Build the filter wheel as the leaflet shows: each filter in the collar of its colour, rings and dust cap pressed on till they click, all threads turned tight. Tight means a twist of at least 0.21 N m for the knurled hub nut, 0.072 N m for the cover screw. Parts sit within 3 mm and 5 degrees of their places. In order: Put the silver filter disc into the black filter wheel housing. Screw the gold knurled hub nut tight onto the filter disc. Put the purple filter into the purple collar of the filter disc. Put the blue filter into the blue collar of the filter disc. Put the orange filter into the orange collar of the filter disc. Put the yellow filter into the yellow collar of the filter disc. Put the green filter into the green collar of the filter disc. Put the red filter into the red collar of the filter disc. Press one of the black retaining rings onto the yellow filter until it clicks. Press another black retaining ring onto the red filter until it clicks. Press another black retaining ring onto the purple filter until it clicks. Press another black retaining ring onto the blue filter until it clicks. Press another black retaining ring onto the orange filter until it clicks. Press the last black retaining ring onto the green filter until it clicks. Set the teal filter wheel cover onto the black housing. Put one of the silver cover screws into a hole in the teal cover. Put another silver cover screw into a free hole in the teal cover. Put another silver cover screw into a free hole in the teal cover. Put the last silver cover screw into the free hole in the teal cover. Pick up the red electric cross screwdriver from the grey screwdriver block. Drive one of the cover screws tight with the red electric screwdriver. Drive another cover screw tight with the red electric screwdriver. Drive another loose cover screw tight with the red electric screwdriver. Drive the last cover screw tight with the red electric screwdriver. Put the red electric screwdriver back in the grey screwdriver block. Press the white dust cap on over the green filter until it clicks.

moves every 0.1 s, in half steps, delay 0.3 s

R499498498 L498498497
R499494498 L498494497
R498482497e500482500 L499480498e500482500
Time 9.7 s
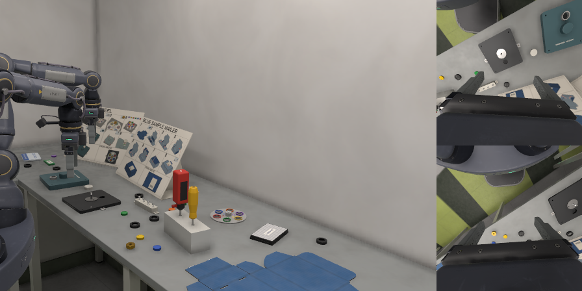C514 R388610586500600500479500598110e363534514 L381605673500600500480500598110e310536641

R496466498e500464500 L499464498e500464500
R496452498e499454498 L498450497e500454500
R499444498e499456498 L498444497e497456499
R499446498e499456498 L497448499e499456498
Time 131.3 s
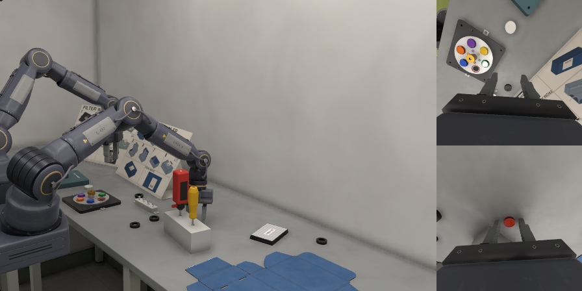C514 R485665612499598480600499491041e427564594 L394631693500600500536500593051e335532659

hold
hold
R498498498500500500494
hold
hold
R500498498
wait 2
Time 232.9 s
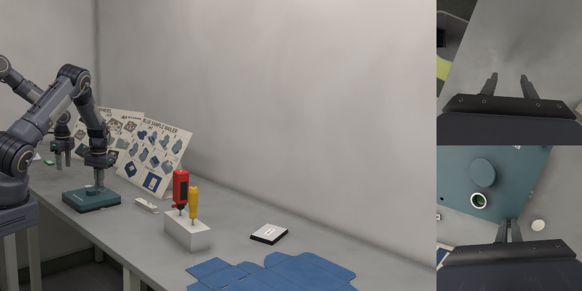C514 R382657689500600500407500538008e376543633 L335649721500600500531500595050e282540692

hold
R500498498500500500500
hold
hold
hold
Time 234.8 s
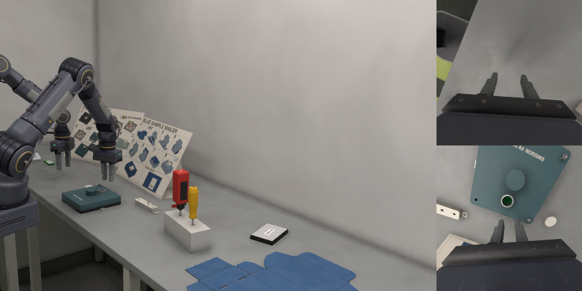C514 R395648679500600500407500538022e382537624 L335649721500600500531500595050e282540692

R587498439
R589500437
R587502439
R587504439
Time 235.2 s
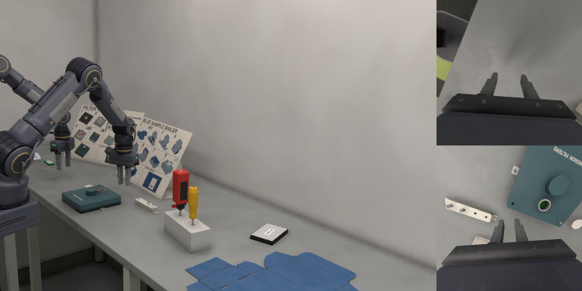C514 R414648667500600500407500538022e391536614 L335649721500600500531500595050e282540692

R575510446
R551516462
R529516478
hold
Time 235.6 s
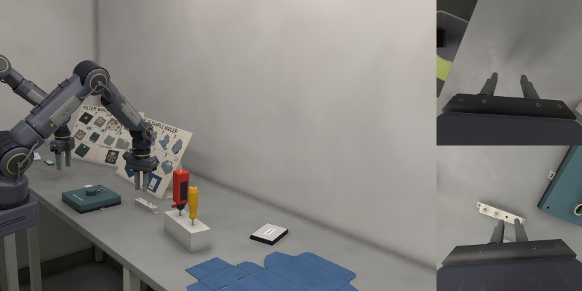C514 R433649654500600500407499538022e398538606 L335649721500600500531500595050e282540692

R500500498
hold
hold
R498516500
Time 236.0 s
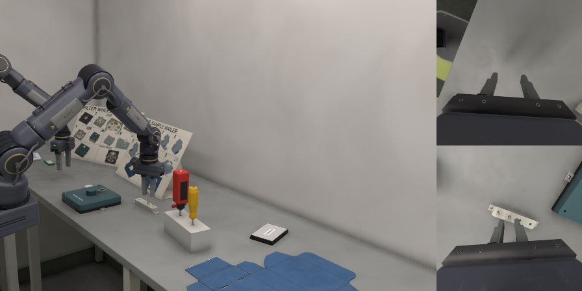C514 R438651650500600500407500538022e402540604 L335649721500600500531500595050e282540692

R498532500
R498536498
R498528498
R498516498
hold
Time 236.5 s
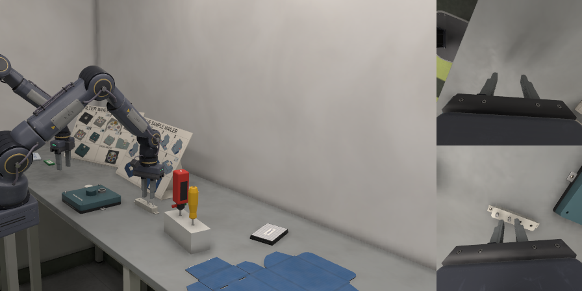C514 R438655650500600500407500538022e403542605 L335649721500600500531500595050e282540692

R498498500
R498498500500500500485
hold
hold
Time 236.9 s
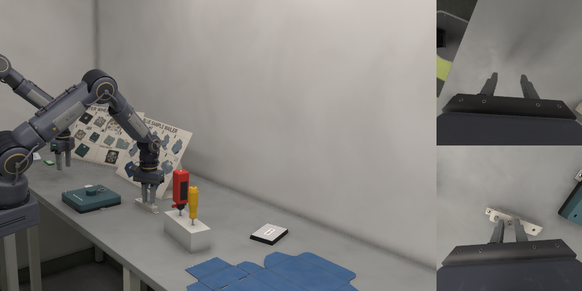C514 R438659650500600500407500538022e404544607 L335649721500600500531500595050e282540692

hold
hold
hold
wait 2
R498476500
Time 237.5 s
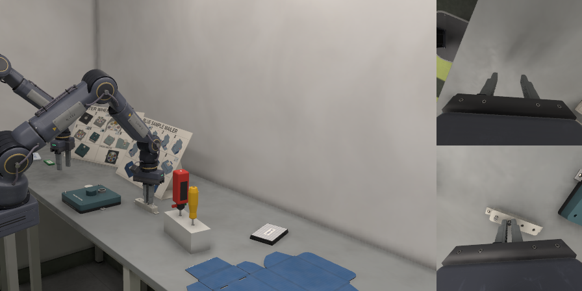C514 R438659650500600500407500538008e404544607 L335649721500600500531500595050e282540692

R492452498
R467438493
R435440486e464446468
R408458480
R392478477
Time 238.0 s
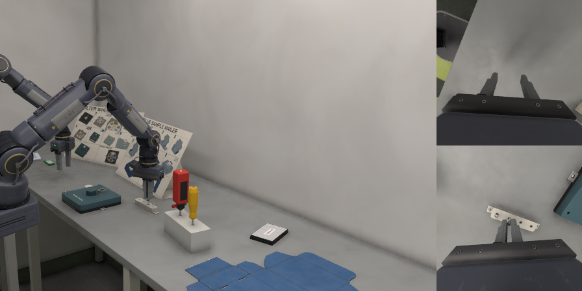C514 R437653650500600500407500538008e403542605 L335649721500600500531500595050e282540692

R387492476
R387496476
R387498474
R387500474
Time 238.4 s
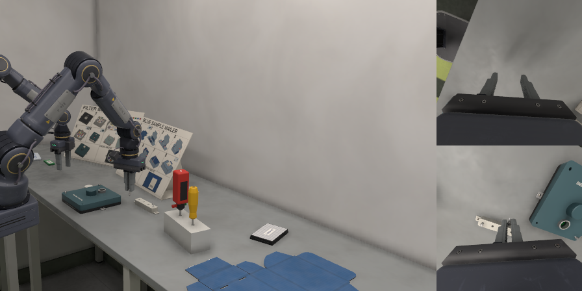C514 R418646646500600500407500538008e394530599 L335649721500600500531500595050e282540692

R390502477
R394502478
R412506479
R440510485
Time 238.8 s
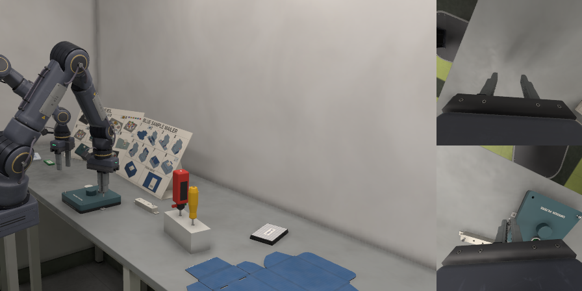C514 R395646641500600500407500538008e385523597 L335649721500600500531500595050e282540692

R471508494
hold
R498500498
hold
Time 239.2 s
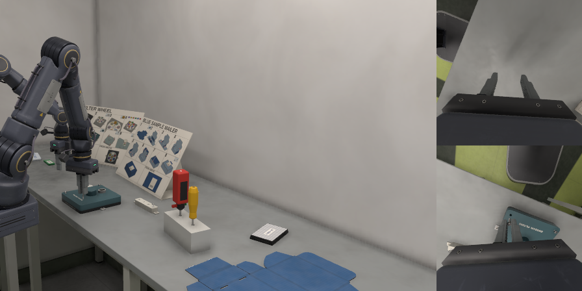C514 R379647638500600500407500538008e378520599 L335649721500600500531500595050e282540692

R498500498
R500506498
R500516498
R500518498
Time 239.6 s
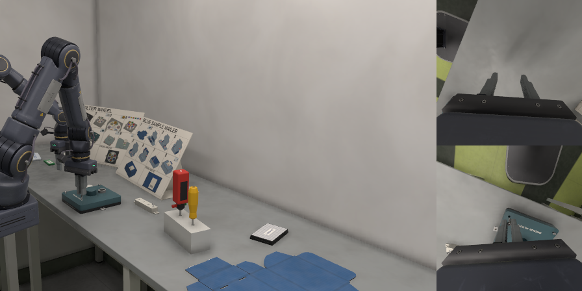C514 R379648638500600500407500538008e377520600 L335649721500600500531500595050e282540692

R500514500
hold
hold
hold
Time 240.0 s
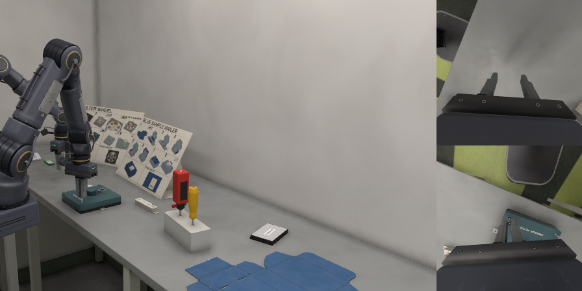C514 R379651638500600500407500538008e378522602 L335649721500600500531500595050e282540692

R500502498
R500504498
R500506498
R498504498
R498502498
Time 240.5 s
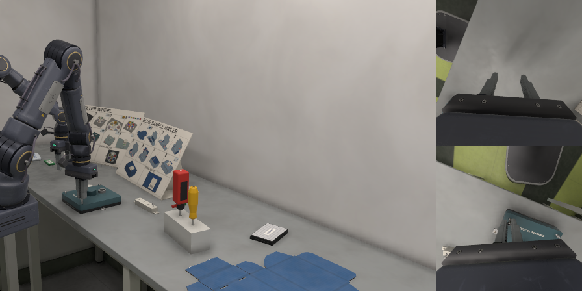C514 R379652638500600500407500538008e378522604 L335649721500600500531500595050e282540692

hold
hold
R498506500
R496514499
R498518500
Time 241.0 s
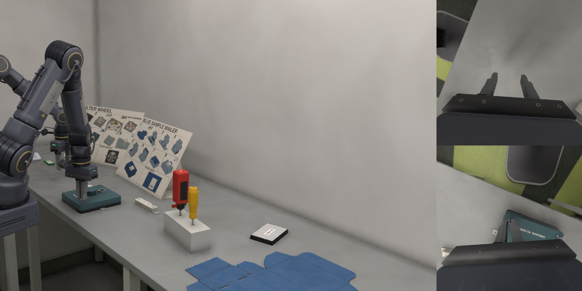C514 R379653638500600500407500538008e378523605 L335649721500600500531500595050e282540692

R498518500
R498512498
hold
hold
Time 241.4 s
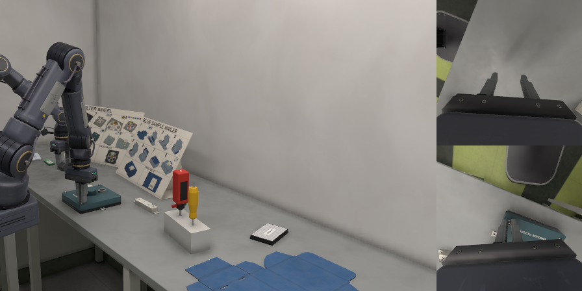C514 R379656638500600500407500538008e379524607 L335649721500600500531500595050e282540692

hold
R500498498500500500510
hold
hold
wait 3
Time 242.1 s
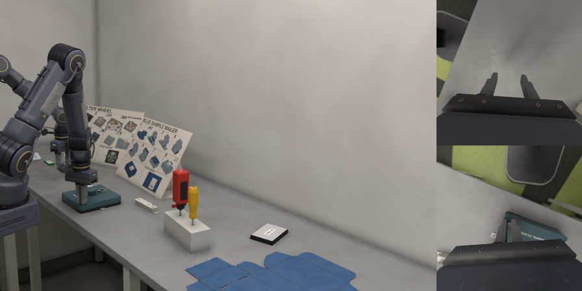C514 R379657638500600500407500538008e379525609 L335649721500600500531500595050e282540692

R498492500
R498480500
R512466501500500500504
R540460502
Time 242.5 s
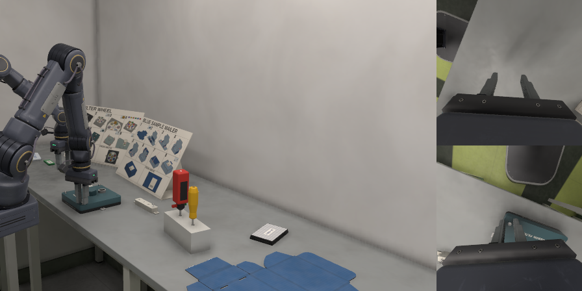C514 R379657638500600500407500538018e379525609 L335649721500600500531500595050e282540692

R571464505
R591476507
R598490509
R602496509
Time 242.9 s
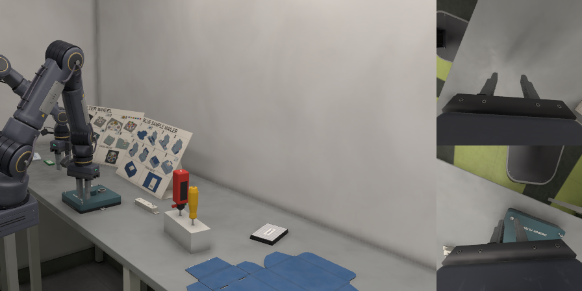C514 R382651638500600500407500538022e380522602 L335649721500600500531500595050e282540692

R605498508
R605498508
R603500508
R602500509
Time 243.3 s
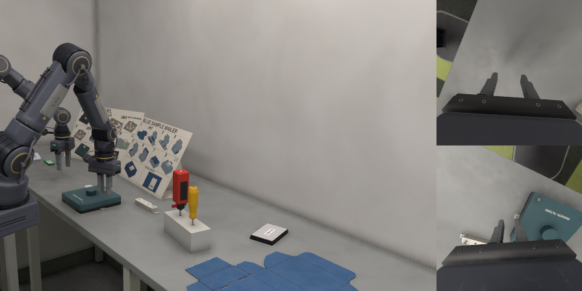C514 R402648640499600500408499538022e388525597 L335649721500600500531500595050e282540692

R600502509
R600506509
R582512507
R558516504
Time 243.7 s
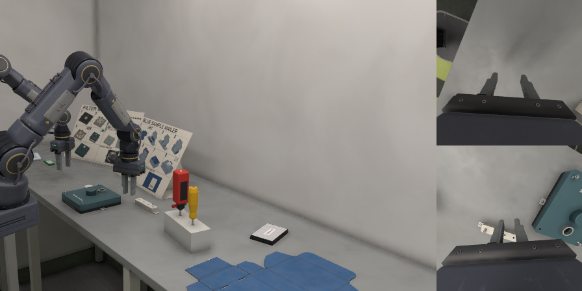C514 R424648642499600500407499538022e396531597 L335649721500600500531500595050e282540692

R530514502
R512508501
hold
hold
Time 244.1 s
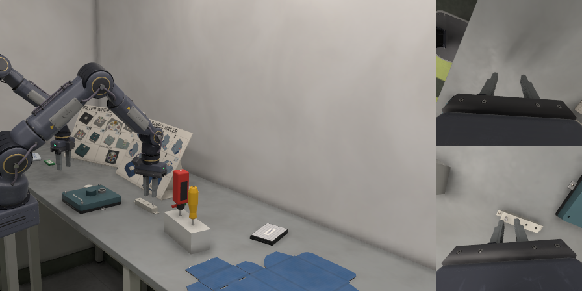C514 R442650644499600500407499538022e404540599 L335649721500600500531500595050e282540692

R498496500500500498500
hold
hold
hold
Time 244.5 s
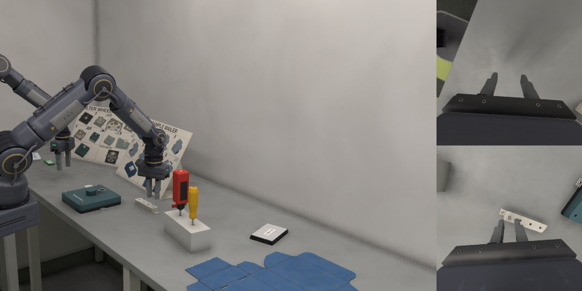C514 R444652644499600500407500538022e405541600 L335649721500600500531500595050e282540692

R498516500
R496532499
R498536498
R498528498
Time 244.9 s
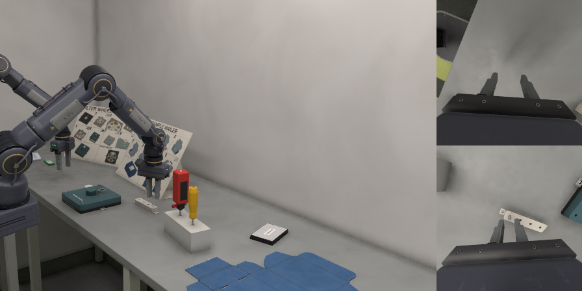C514 R444651644500600500407500538022e405541600 L335649721500600500531500595050e282540692

R498516500
hold
hold
R498498498500500500485
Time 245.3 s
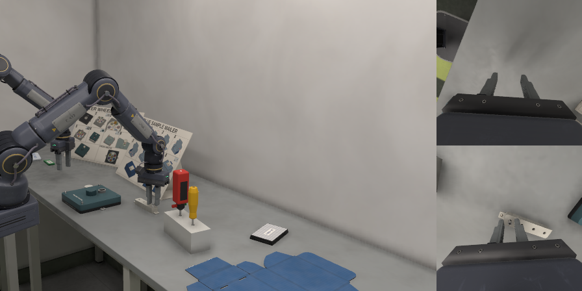C514 R444659644500600500407500538022e407544602 L335649721500600500531500595050e282540692

hold
R498498500
hold
hold
hold
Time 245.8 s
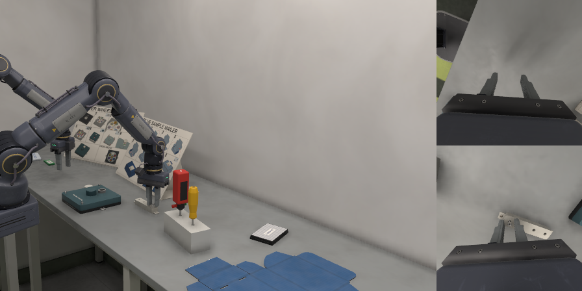C514 R444659644500600500407500538014e407545602 L335649721500600500531500595050e282540692

R498474498
R494452501
R473440511
R450444522
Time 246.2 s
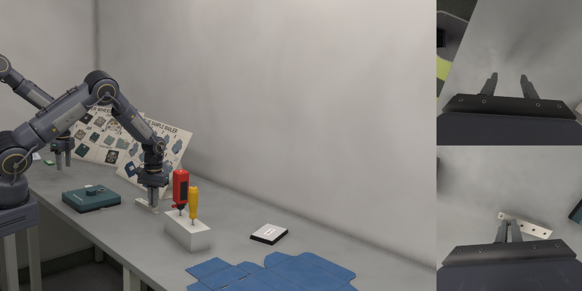C514 R444659644500600500407500538008e407545602 L335649721500600500531500595050e282540692

R428458532
R414476537
R410492540
R410496540
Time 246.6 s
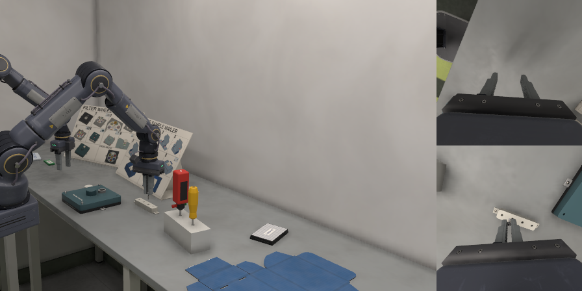C514 R437647647500600500408500538008e402538600 L335649721500600500531500595050e282540692

R408500540
R414502537
R435508529
R455510519
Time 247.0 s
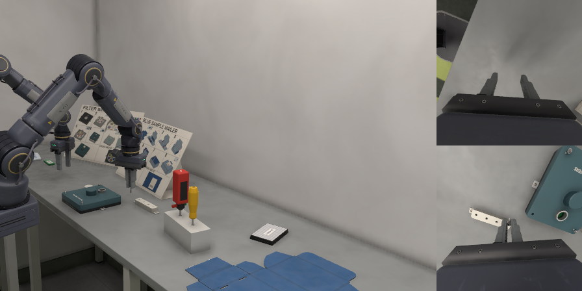C514 R418646656500600500407500538008e394533604 L335649721500600500531500595050e282540692

R478508508
hold
hold
hold
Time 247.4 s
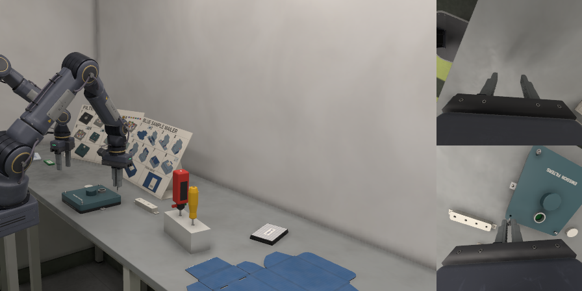C514 R406648662500600500408500538008e389532610 L335649721500600500531500595050e282540692

R498506498
R498514498
R498518498
R500514498
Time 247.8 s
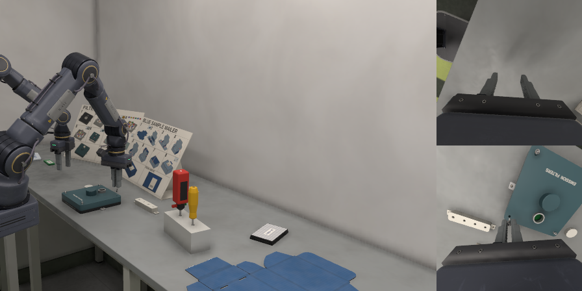C514 R406648662500600500408500538008e389532610 L335649721500600500531500595050e282540692

R498508498
hold
hold
hold
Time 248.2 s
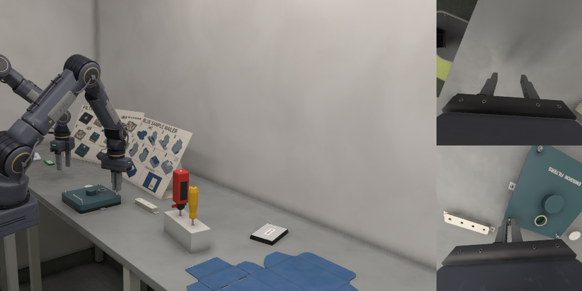C514 R406651661500600500407500538008e390533612 L335649721500600500531500595050e282540692

R500500498
R500504500
R500506500
hold
R498502498
R498500498
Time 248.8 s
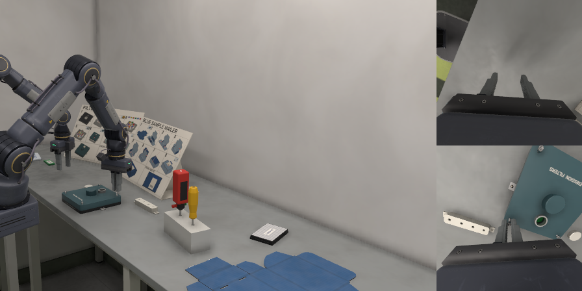C514 R406652661500600500407500538008e390534612 L335649721500600500531500595050e282540692

hold
hold
R498506500
R498514500
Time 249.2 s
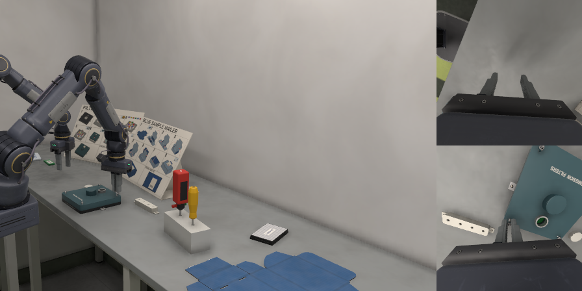C514 R406653661500600500407500538008e390534613 L335649721500600500531500595050e282540692

R498518500
R498518498
R498510498
hold
hold
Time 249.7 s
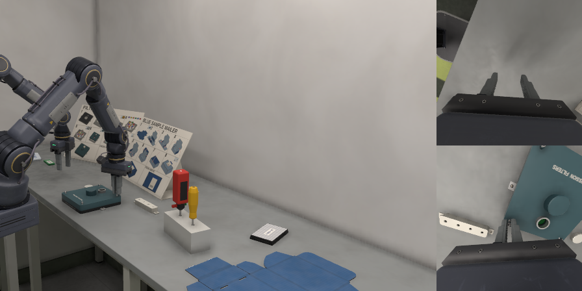C514 R406655662500600500407500538008e391536614 L335649721500600500531500595050e282540692

R498498498502500500510
hold
hold
hold
